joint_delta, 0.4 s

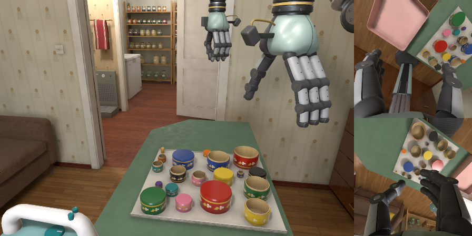R joints -2 131 -7 105 -68 37 21, 404 -536 475, 0 0 -100, 0 100 0, 32, tips 0 -26 145, 23 23 146, 0 23 146, -23 23 146. L joints 123 -10 -118 69 -70 42 -101, 554 -86 441, 0 0 -100, 0 -100 0, 126, tips 0 76 145, 23 -74 147, 0 -74 147, -23 -74 147. Torso joints 899. Base. Camera 885 211 564, -38 -85 -36, -91 40 0

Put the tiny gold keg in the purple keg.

R503501502505499500504501t500499499i500500500m500500500r500500500 L501506502507500497501500 B498436615
